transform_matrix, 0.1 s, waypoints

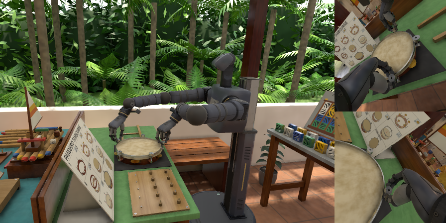R 716 39 70, 0 0 -100, 74 67 0, 20, tips 15 28 124, 24 62 126, 7 64 126, -10 40 66, -22 39 59. L 450 96 69, 0 0 -100, -97 -23 0, 18, tips 15 -31 124, 24 -65 125, 6 -63 125, -10 -41 64, -21 -40 58. Base. Camera 652 1300 581, -17 -95 -26, -99 17 4
right matrix: -0.673 0.740 -0.004 0.716 0.740 0.673 0.001 0.039 0.003 -0.003 -1.000 0.070; gripper: 0.020; thumb: 0.015 0.028 0.124; index: 0.024 0.062 0.126; middle: 0.007 0.064 0.126; ring: -0.010 0.040 0.066; little: -0.022 0.039 0.059
left matrix: 0.227 -0.974 -0.004 0.450 -0.974 -0.227 0.003 0.096 -0.004 0.003 -1.000 0.069; gripper: 0.018; thumb: 0.015 -0.031 0.124; index: 0.024 -0.065 0.125; middle: 0.006 -0.063 0.125; ring: -0.010 -0.041 0.064; little: -0.021 -0.040 0.058
base: 0.000 0.000 0.000

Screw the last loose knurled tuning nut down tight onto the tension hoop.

right matrix: -0.127 0.992 -0.003 0.716 0.992 0.127 0.002 0.039 0.002 -0.003 -1.000 0.070; gripper: 0.002; thumb: 0.016 0.045 0.120; index: 0.023 0.055 0.123; middle: 0.006 0.056 0.122; ring: -0.010 0.040 0.064; little: -0.021 0.039 0.057
left matrix: -0.482 -0.876 -0.006 0.450 -0.876 0.482 0.002 0.097 0.001 0.006 -1.000 0.070; gripper: 0.002; thumb: 0.017 -0.047 0.119; index: 0.023 -0.055 0.123; middle: 0.005 -0.056 0.123; ring: -0.010 -0.040 0.060; little: -0.021 -0.040 0.054
base: 0.000 0.000 -0.001
